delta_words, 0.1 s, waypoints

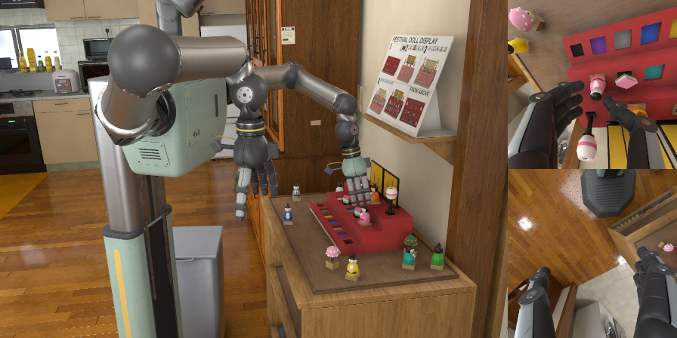R -15 357 901, 0 100 0, 36 0 93, 126, tips 0 -75 145, 23 74 147, 0 74 147, -23 74 147. L 331 554 1372, 19 97 -13, 16 10 98, 30, tips 0 25 145, 23 -21 147, 0 -22 146, -23 -21 146. Base. Camera 727, -1 30 95, 100 4 0

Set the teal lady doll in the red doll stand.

R right 0 tipaway 0 L left 20 up 12 near 28 tipaway 0 open 4t500502500i500496500m500497500r500496500 B500500500
